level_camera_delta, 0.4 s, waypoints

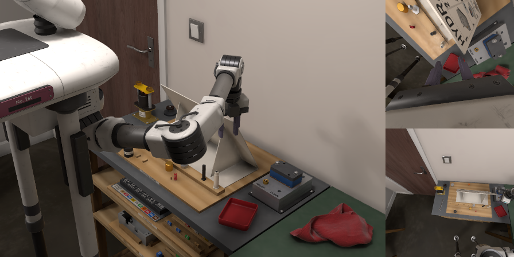R 116 778 1335, 0 100 0, 95 0 30, 39. Base. Camera 1018, 0 50 87, 100 0 0

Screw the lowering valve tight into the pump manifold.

R410499571500450501500 B500500500
